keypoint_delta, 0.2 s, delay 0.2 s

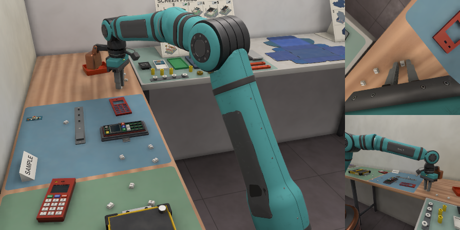R -212 535 1193, 0 100 0, -26 0 -97, 21. Camera 1372, 0 49 87, 100 0 0

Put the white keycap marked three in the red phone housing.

R499500500497499486504500513
